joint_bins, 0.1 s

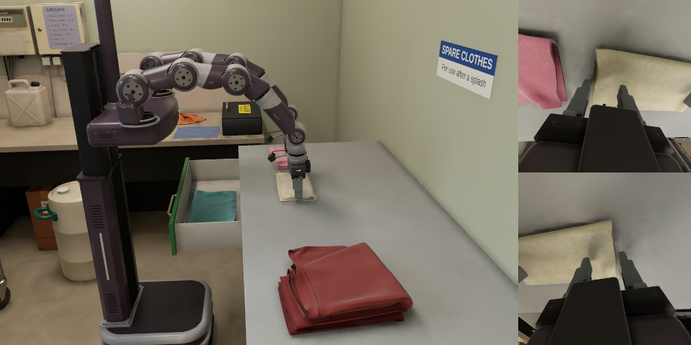R joints -3 76 9 56 9 37 -3, 584 -137 837, 4 10 -99, -1 -100 -10, 52. L joints -10 82 1 56 9 38 1, 586 78 835, 4 -11 -99, -3 -99 10, 52. Torso joints 810. Base. Camera 402 -1639 1534, 3 92 -38, 100 -4 -2

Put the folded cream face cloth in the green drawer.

128 132 127 125 128 128 128 142 128 132 128 124 128 128 128 141 128 128 128 128
